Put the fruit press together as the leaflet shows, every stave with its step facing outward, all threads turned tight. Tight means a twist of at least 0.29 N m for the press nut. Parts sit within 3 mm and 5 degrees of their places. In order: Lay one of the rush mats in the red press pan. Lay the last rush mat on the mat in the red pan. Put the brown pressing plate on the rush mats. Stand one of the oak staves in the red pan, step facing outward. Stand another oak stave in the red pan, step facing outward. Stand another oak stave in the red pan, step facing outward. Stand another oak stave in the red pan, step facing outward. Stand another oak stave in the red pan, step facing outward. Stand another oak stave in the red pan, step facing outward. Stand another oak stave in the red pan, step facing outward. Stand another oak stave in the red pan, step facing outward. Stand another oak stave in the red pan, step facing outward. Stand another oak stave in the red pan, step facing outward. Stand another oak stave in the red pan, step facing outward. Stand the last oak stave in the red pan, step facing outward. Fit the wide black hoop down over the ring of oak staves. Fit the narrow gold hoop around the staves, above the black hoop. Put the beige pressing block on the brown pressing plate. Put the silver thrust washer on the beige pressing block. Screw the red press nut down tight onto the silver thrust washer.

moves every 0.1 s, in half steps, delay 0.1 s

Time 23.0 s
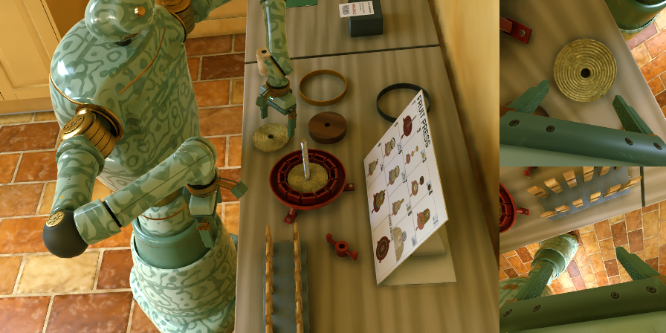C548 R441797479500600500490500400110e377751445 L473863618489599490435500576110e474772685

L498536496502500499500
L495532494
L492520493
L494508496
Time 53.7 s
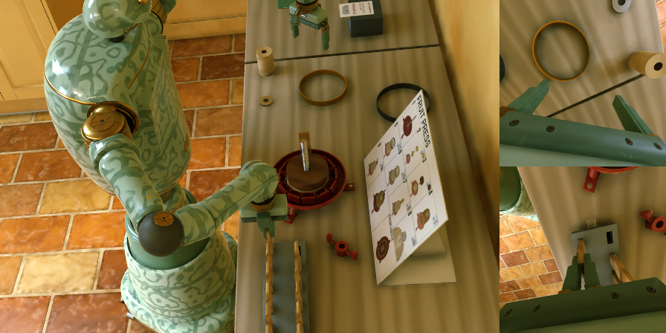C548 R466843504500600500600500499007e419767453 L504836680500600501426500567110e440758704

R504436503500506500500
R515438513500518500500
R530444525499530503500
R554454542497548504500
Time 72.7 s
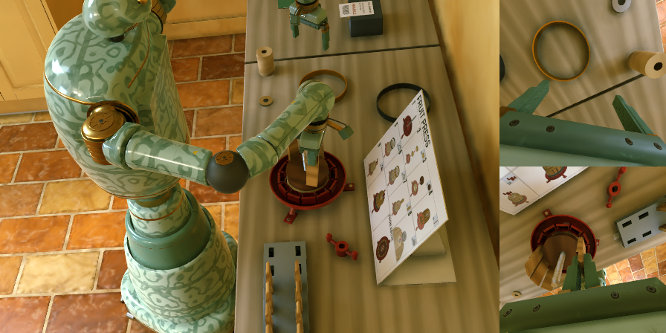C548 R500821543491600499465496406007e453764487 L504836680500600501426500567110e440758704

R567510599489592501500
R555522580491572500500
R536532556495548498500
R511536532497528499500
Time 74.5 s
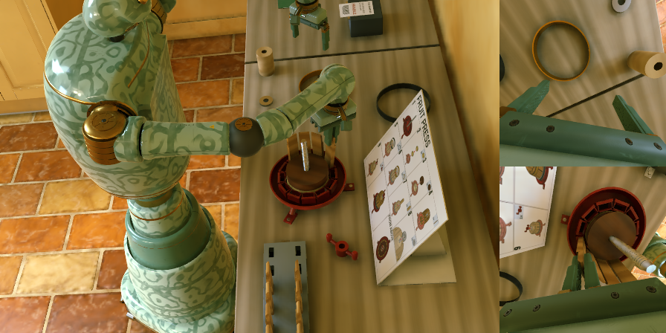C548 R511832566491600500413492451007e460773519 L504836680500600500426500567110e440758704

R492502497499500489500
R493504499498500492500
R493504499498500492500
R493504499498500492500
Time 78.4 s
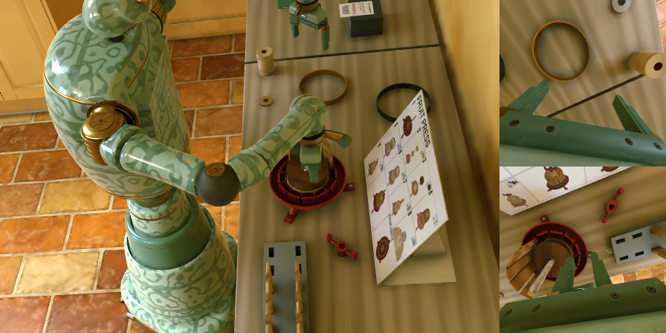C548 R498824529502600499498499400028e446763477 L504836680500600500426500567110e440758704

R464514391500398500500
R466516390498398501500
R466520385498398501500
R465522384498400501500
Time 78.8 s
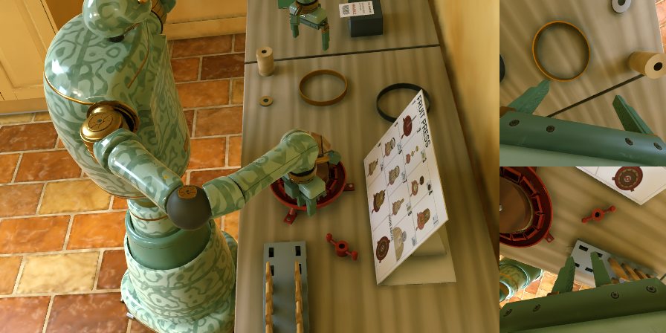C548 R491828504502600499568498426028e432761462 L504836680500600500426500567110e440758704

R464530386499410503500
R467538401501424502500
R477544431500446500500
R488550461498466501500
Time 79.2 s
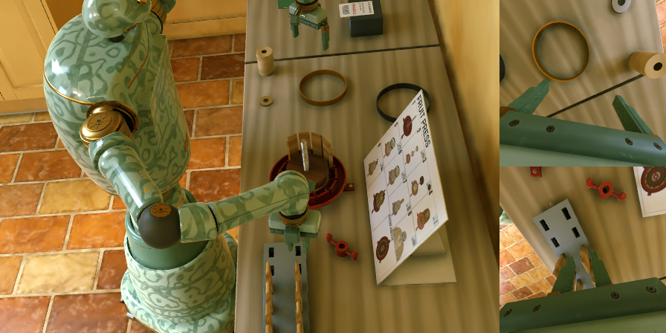C548 R485834480501600500599499484028e419762453 L504836680500600500426500567110e440758704

R495552485
R498548496499496498500
R500528500
R500508500
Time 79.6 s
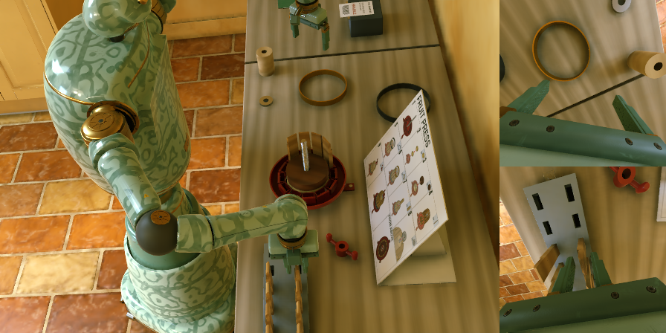C548 R483845475501600499600499500028e418766452 L504836680500600500426500567110e440758704

hold
hold
R498500501500500500472
hold
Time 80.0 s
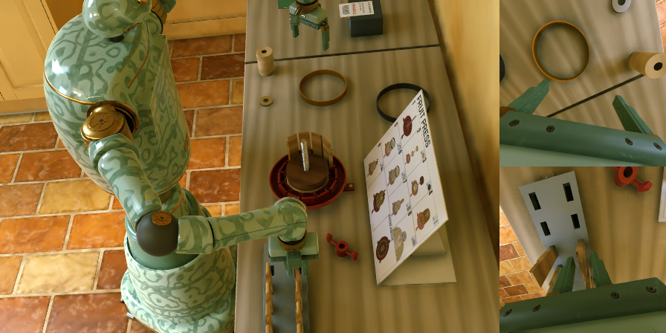C548 R483847475501600499600499500026e418767452 L504836680500600501426500567110e440758704

hold
hold
R500494500
R500472500
R500450500
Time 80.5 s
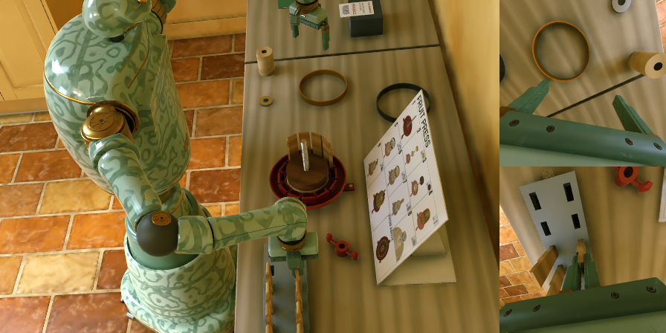C548 R483846475501600499600499500007e418766452 L504836680500600501426500567110e440758704

R499440503
R497438513500502500500
R497446530500506500500
R495456554500508500500
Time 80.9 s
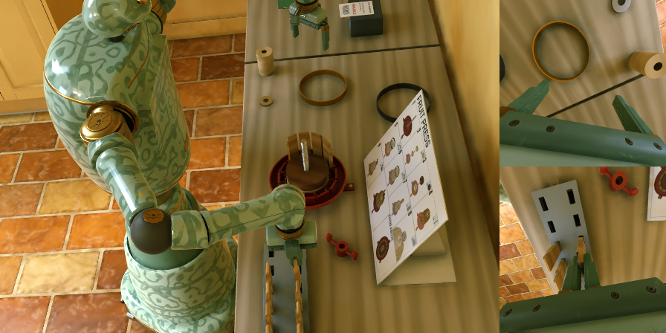C548 R483834476502600499600498499007e416762451 L504836680500600501426500567110e440758704

R494464583499512498500
R491470607500516496500
R490476619502518495500
R489482622503520496500e550490529
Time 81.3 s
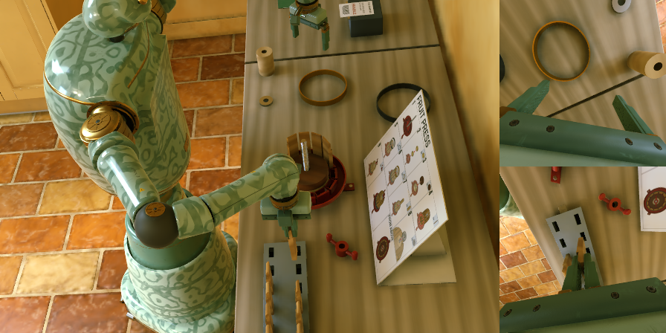C548 R481826493504600498599496490007e420760453 L504836680500600501426500567110e440758704

R491486622502522495500
R490488625502522495500
R489488626502522495500
R490488623502524495500
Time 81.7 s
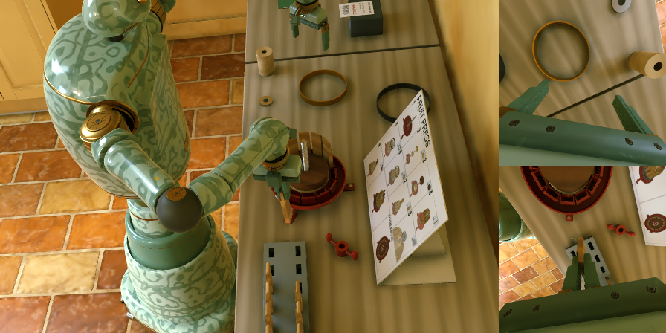C548 R478823519507600499596492474007e432758462 L504836680500600501426500567110e440758704

R490492623504522494500
R491494622504520494500
R490502619503518496500
R491510607503516496500
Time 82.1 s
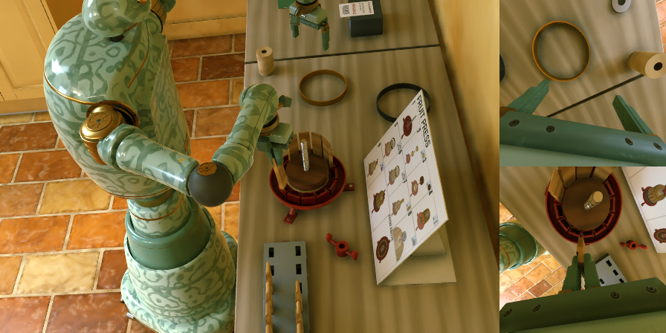C548 R475821549512599499590489457007e450759483 L504836680500600501426500567110e440758704

R493520581503512496500
R499530552503508496500
R511536530
R518532518
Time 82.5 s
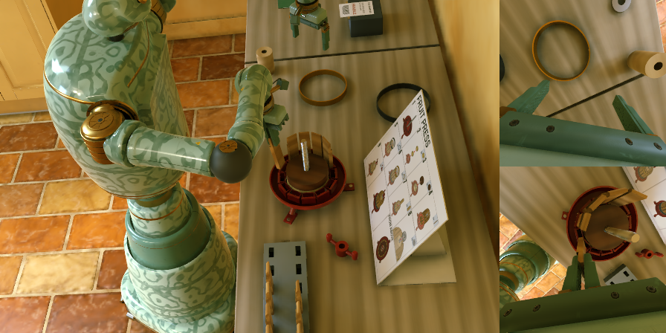C548 R473825564514599499586488450007e455763493 L504836680500600501426500567110e440758704

R513518509
hold
hold
hold
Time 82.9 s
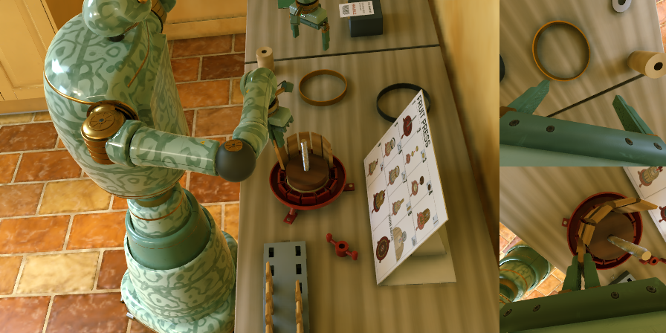C548 R476830567514599499586488450007e456766496 L504836680500600501426500567110e440758704

hold
R499500498
R500504500
R500508500498502501500
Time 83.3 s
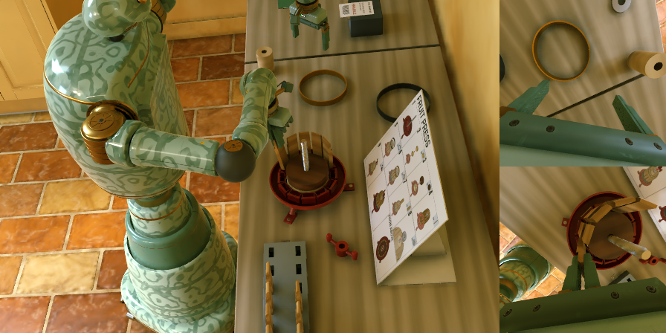C548 R476830567514599499586488450007e456766496 L504836680500600501426500567110e440758704

R497508499
R493504499
R495504498502500504500
R501504497503500510500
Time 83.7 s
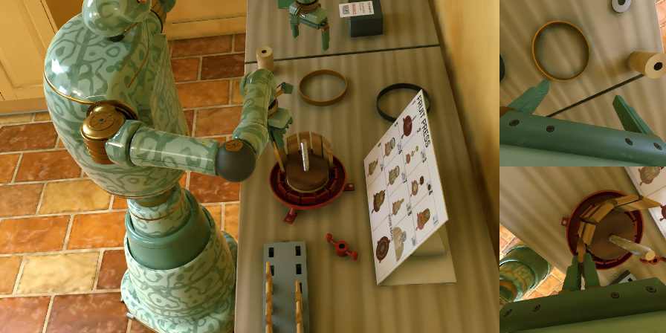C548 R476831567514599499585487449007e456766496 L504836680500600500426500567110e440758704

R505502497499500512500
R505502497498500510500
R505504497500500509500
R505504497500500509500
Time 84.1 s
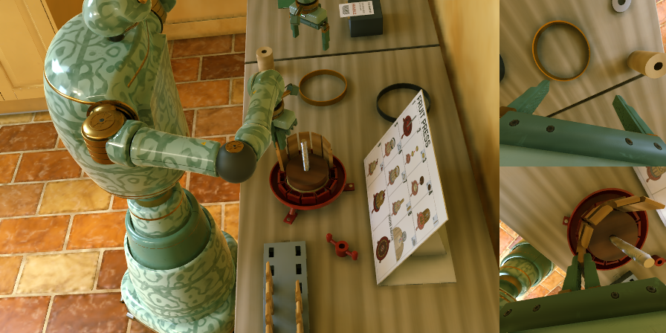C548 R477832567506600500586495449007e456767497 L504836680500600500426500567110e440758704

R506502499500500509500
R506504499499500507500
R504508498
R502510499
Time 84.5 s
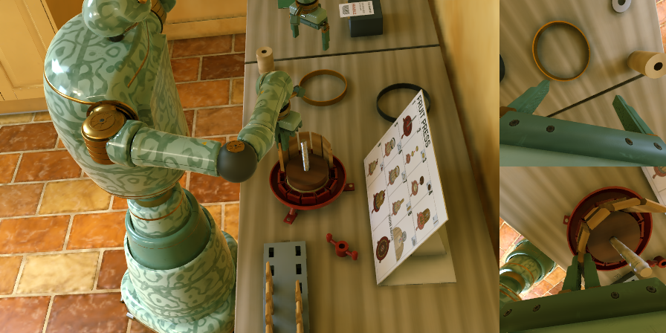C548 R479833567501600500586499449007e457768498 L504836680500600500426500567110e440758704

R500510500
R500510500
R500510500
R499510498
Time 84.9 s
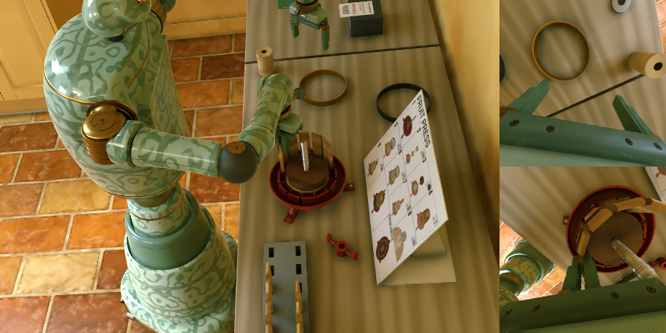C548 R479836567501600499586499449007e457769498 L504836680500600500426500567110e440758704

R499508498
hold
hold
R500500500
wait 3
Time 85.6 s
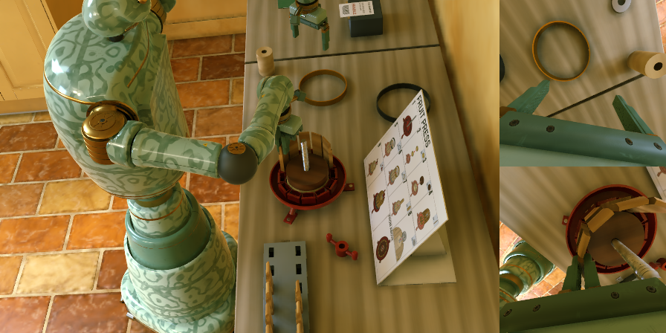C548 R479837567501600499586499449007e457770498 L504836680500600501426500567110e440758704

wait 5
R500500500500500500518
hold
hold
hold
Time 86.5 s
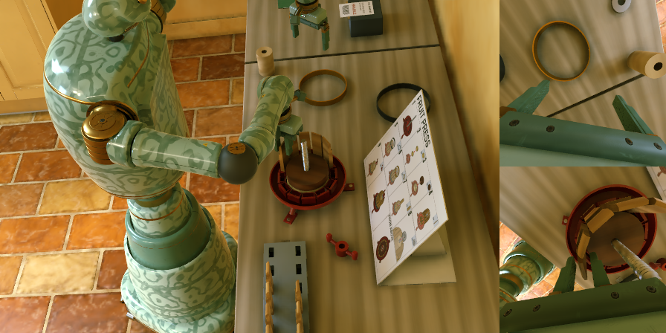C548 R479837567501600499586499449025e457770498 L504836680500600501426500567110e440758704

R497490499
R499468498
R500450496
R497448486500498500500
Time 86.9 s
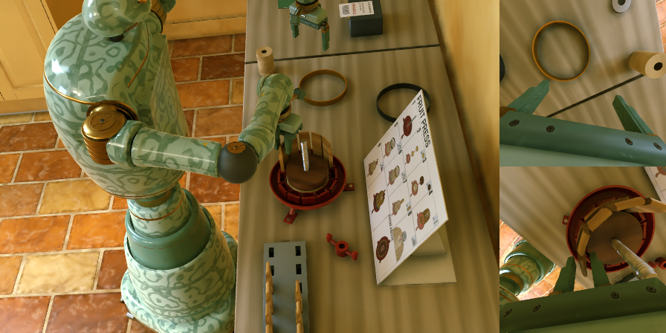C548 R479832566501600499586499449025e457766497 L504836680500600501426500567110e440758704

R493456468500494500503
R487468442500492500500
R483482417500490500500
R480496396500484500500
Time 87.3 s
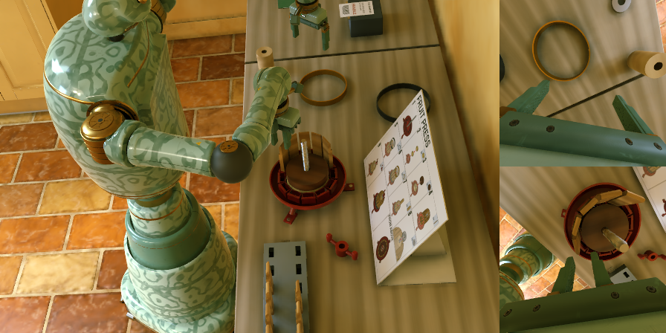C548 R477824557502600500588498453028e452761486 L504836680500600500426500567110e440758704

R478502384500482500500
R476508378499480503500
R476512380499478503500
R478514379498478501500
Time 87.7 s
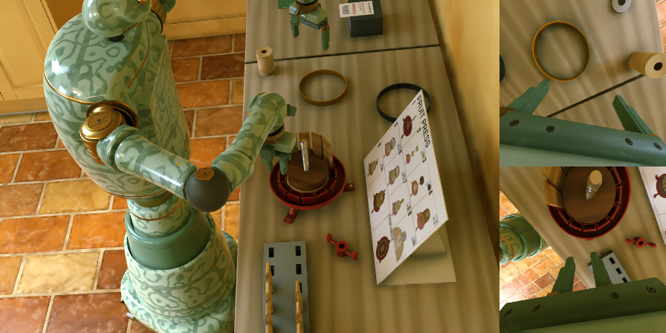C548 R474825535501600500593499464028e441760471 L504836680500600500426500567110e440758704

R478514379498478501500
R476514380500478500500
R478516379500478500500
R478520379498478501500
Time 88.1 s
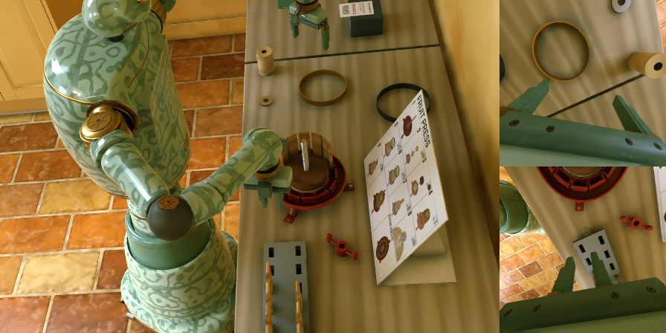C548 R470828509501600500598499480028e423760455 L504836680500600500426500567110e440758704

R478524384498482501500
R480530396498484501500
R483536412497488499500
R489544441497492499500
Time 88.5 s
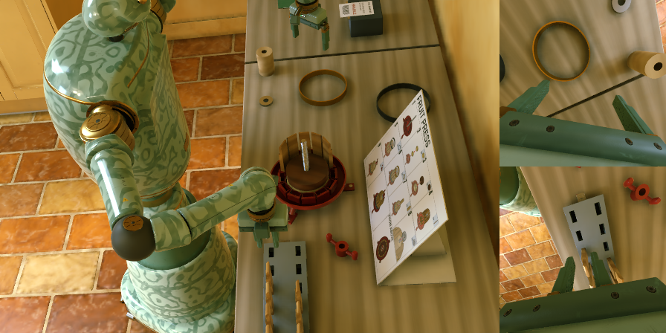C548 R467834482500600500600500496028e403763447 L504836680500600500426500567110e440758704

R495550467500494500500
R498552487
R498544496
R498524501
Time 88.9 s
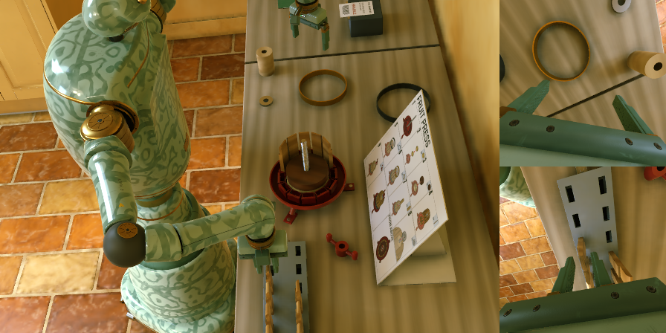C548 R466845475500600500600500500028e403766447 L504836680500600501426500567110e440758704

hold
hold
hold
R500498500500500500472
hold
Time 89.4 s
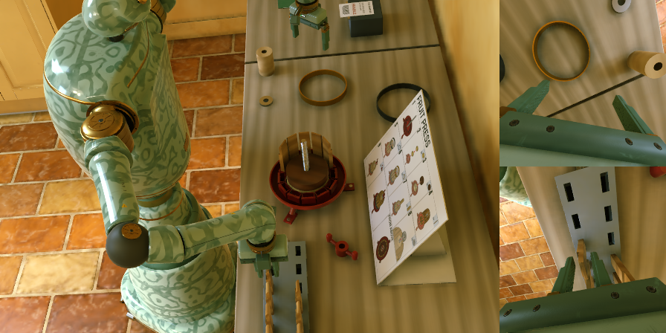C548 R466847476501600500600499500028e403766447 L504836680500600501426500567110e440758704

hold
hold
R500490500
R500466500
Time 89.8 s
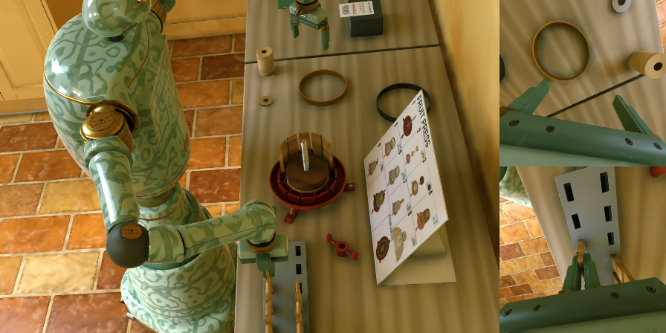C548 R466847476500600500600500500007e403766447 L504836680500600501426500567110e440758704

R500446500500502500500
R500438504500504500500
R507440514500516500500
R523448533499538503500
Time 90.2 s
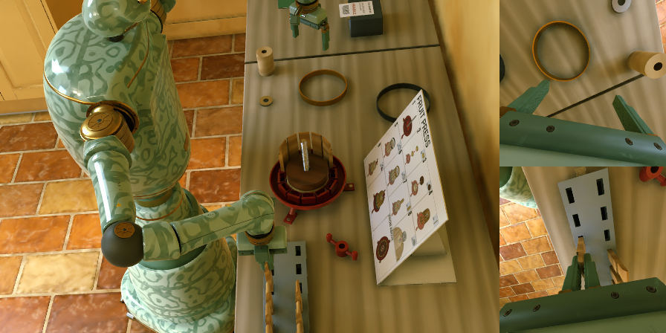C548 R466837476501600500600499498007e401764446 L504836680500600501426500567110e440758704

R539456557500560504500e556480515
R552466579502582504500e580482527
R558474590502598504500
R557482588500602504500
